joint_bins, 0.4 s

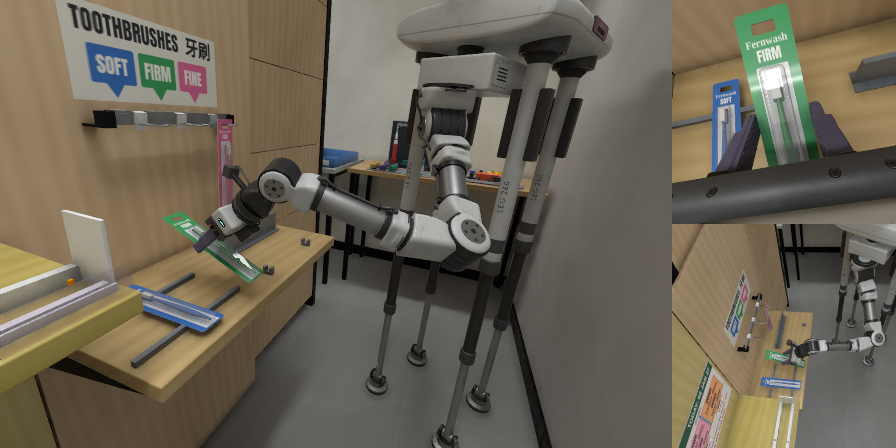R joints -51 55 76 104 -72 -65 20, 804 -150 848, 35 -65 -68, -88 -47 -1, 53. Torso joints 618. Base. Camera 1021 472 1120, -63 -70 -33, -75 65 7

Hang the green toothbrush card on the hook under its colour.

105 94 124 149 115 155 156 120 128 128 128 128
